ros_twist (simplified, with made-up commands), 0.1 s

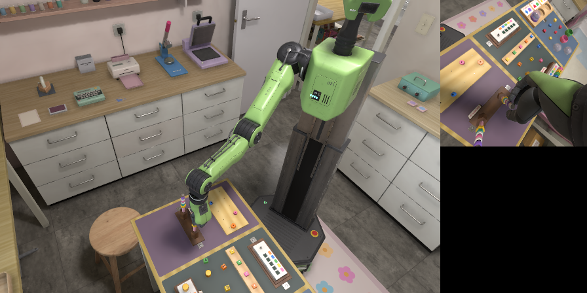R 624 -189 951, -6 -57 -82, 21 80 -57, 20, tips 15 29 124, 24 65 125, 7 65 125, -10 40 66. Base. Camera 1085 235 1925, -58 -42 -70, -62 79 5

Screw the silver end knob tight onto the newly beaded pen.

twist: {linear: {x: -0.005, y: 0.000, z: 0.001}, angular: {x: -0.01, y: 0.26, z: 1.94}}
gripper: {position: 0.020}
thumb: {thumb_x: 0.000, thumb_y: 0.000, thumb_z: 0.000}
index: {index_x: 0.000, index_y: 0.000, index_z: 0.000}
middle: {middle_x: 0.000, middle_y: 0.000, middle_z: 0.000}
ring: {ring_x: 0.000, ring_y: 0.000, ring_z: 0.000}
cmd_vel: {linear: {x: 0.000, y: 0.000}, angular: {z: 0.00}}
